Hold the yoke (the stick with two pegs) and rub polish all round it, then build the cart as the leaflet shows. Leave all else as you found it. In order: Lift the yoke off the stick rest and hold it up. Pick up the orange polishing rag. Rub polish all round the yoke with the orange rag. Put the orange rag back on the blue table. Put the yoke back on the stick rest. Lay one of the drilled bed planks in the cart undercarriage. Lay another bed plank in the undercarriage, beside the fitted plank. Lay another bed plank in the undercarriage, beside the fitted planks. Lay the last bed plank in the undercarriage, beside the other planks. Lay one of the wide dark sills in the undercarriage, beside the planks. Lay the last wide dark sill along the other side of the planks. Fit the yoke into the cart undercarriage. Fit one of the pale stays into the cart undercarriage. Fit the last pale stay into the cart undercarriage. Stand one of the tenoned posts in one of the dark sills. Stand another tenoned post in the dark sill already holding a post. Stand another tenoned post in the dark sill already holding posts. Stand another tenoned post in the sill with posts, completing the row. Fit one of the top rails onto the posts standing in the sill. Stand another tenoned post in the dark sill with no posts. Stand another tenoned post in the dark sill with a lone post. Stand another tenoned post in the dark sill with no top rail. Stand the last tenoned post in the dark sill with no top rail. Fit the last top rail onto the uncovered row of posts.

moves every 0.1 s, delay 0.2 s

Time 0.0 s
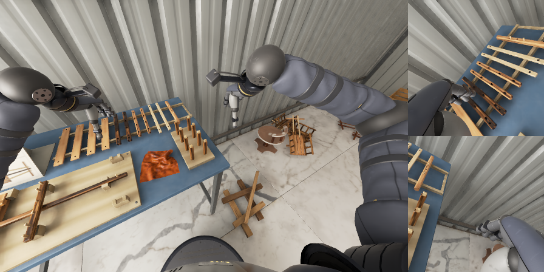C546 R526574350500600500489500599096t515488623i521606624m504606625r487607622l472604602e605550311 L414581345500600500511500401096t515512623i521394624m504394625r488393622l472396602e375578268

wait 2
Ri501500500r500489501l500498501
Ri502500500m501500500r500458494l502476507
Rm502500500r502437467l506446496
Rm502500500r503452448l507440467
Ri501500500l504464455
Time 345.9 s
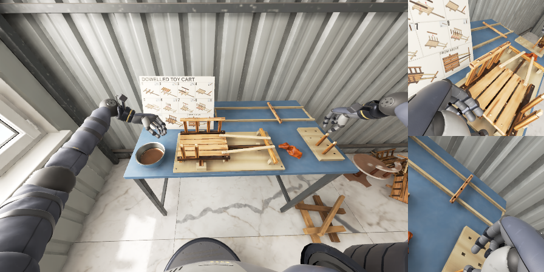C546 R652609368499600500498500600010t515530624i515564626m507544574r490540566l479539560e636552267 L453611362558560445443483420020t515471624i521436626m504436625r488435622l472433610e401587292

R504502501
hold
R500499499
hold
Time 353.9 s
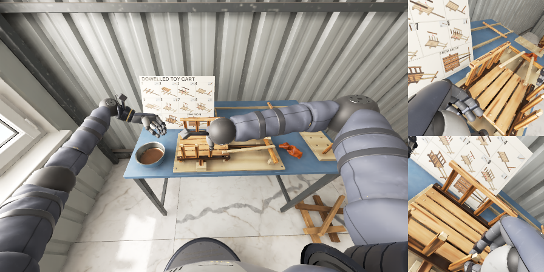C546 R510611344500600503498497600001t516534624i517556626m507545562r490543556l478542551e591551319 L453611362558560445442483420020t515471624i521436626m504436625r488435622l472433610e401587292

Rt500496500i500504500
Rt500495500i499507500m500499505r500498504l500500503
Rt500498500m500499504r500499504l500499503
Rt499499500m500499507r500498507l501498506
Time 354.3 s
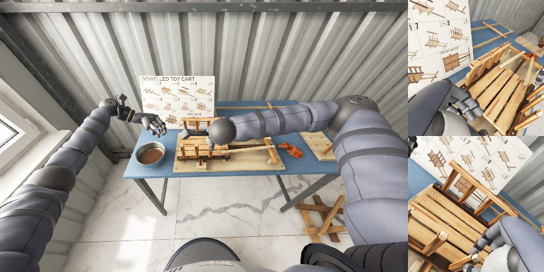C546 R510611344500600502498498600009t516529624i516563626m507544565r490541558l478541553e591552319 L453611362558560445442483420020t515471624i521436626m504436625r488435622l472433610e401587292

Rm499500504r500499505
R500498500m499501504r500500503l500500503
R500489500m500500502r500500502l500500502e500491500
R501478502i499499499m500500502r500500502e503485498 Le499497500
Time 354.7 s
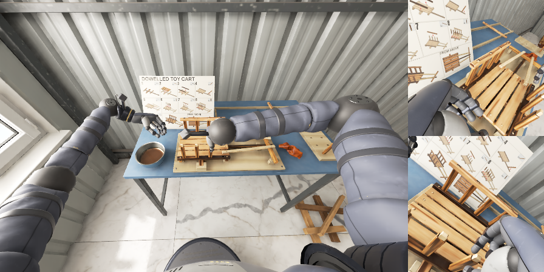C546 R510611344500600502498498600011t515529624i516565626m506544570r490540564l478540558e591551319 L453611362558560445442483420020t515471624i521436626m504436625r488435622l472433610e401587292

R507472509500500501500m500500502e511483494
R515472517m500500502r500500501
R529478523500500502500l501500501
R543490524500500503500m500500501
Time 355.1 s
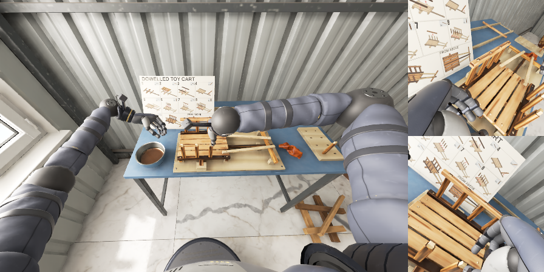C546 R514598349499600503498497600010t515529624i515564625m506544573r490540565l478539559e595545316 L453610362558560445442483420020t515471624i521436626m504436625r488435622l472433610e401587292

R551496521500500504500m500500501
R552499516499500504500e543505466
R552500513499500503500e539503464
R553501512500500503500e534504463
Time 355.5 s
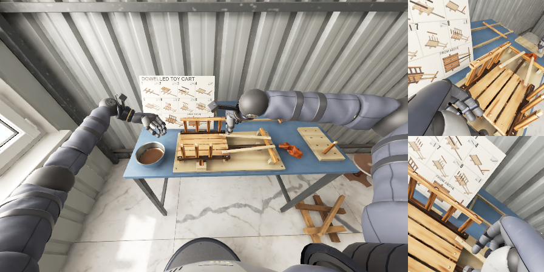C546 R533598357494600502498498600010t515529624i515564625m506544574r490540566l479539560e613547304 L453611362558560445442483420020t515471624i521436626m504436625r488435622l472433610e400587292

R553502510500500504500e533506460
R554501509500501504500
R554502508500501504500
R554503507500500503500
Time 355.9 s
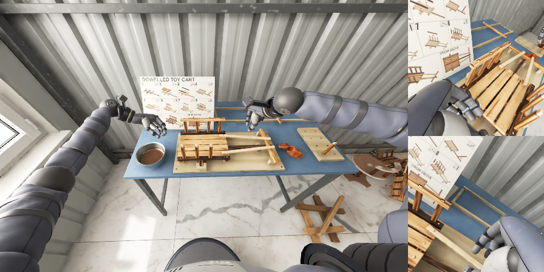C546 R559599362488599501499498600010t515529624i515564625m506544574r490540566l479539560e627550287 L453612362558560445442483420020t515471624i521436626m504436625r488435622l472433610e400587292

R554503506500500503500
R554503506500500504500
R554503505499500504500
R554503504499500504500
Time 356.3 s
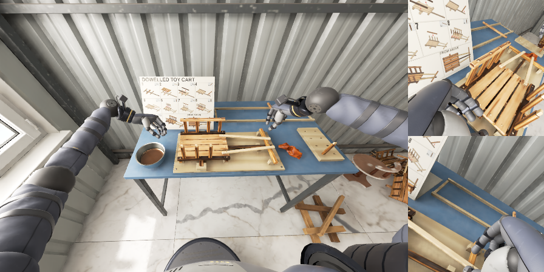C546 R580600364483599501498499600010t515529624i515564625m506544574r490540566l479539560e634552272 L453612362558560445442483420020t515471624i521436626m504436625r488435622l472433610e401587292

R553504502500500504500
R554505501500500503500
R554505501500500503500
R554505500500500503500
